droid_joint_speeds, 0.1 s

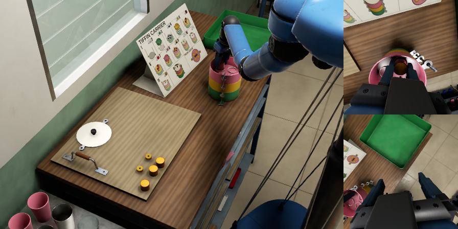R joints 20 18 115 0 -108 0, 548 -386 1149, 40 -15 -91, -34 -94 0, 94. L joints -30 37 59 -4 -87 25, 606 -73 1001, 17 -1 -99, -9 -100 0, 35. Torso joints 831. Base. Camera -475 1077 2122, 57 -46 -68, -62 -78 0

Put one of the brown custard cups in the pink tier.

[0.00, 0.00, 0.01, 0.00, 0.00, 0.00, 0.00, -0.01, -0.01, -0.09, 0.00, 0.10, 0.01, 0.67, 0.000, 0.000, 0.000, 0.00]
